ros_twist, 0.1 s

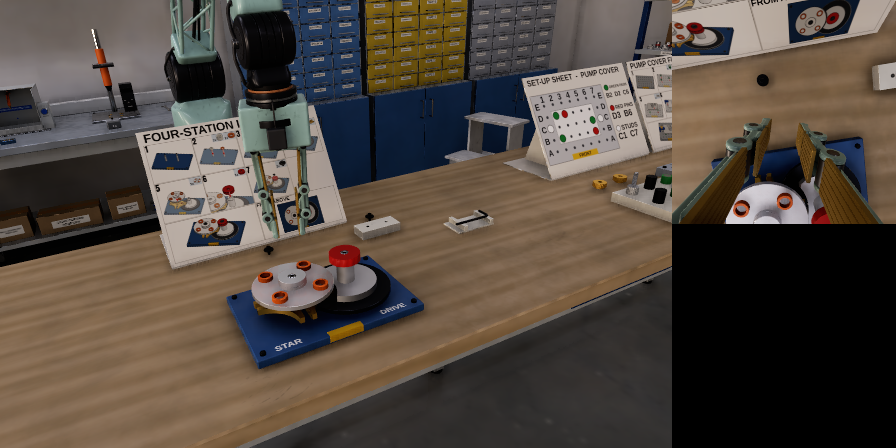R 653 43 105, -3 2 -100, 27 96 1, 39. Camera 1469 -189 494, -84 34 -43, 41 91 -6

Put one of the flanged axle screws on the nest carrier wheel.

twist: {linear: {x: -0.172, y: -0.054, z: -0.093}, angular: {x: -0.01, y: 0.07, z: 0.00}}
gripper: {position: 0.038}
